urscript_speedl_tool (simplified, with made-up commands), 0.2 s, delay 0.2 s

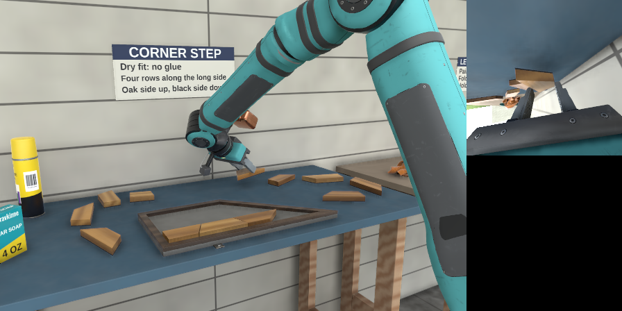R 34 271 1124, 52 62 59, -75 0 66, 42. Camera 325, 0 20 98, 100 1 0

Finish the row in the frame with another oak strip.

speedl(in_tool([0.065, -0.217, -0.105, 0.20, -0.02, 0.17]), a=5)
rq_move(186)
